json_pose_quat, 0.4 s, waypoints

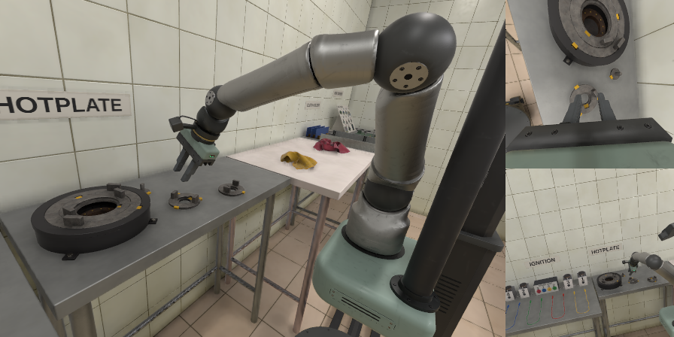R 504 296 977, 45 16 -88, 89 -8 45, 30. Base. Camera 19 676 1213, 53 -78 -33, -81 -58 10
{"arm": {"position": [0.504, 0.296, 0.977], "rotation": [0.103, 0.700, 0.670, 0.225], "gripper": 0.030}, "base": [0.000, 0.000, 0.000]}

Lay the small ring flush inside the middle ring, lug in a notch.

{"arm": {"position": [0.483, 0.219, 0.977], "rotation": [0.047, 0.877, 0.414, 0.237]}}
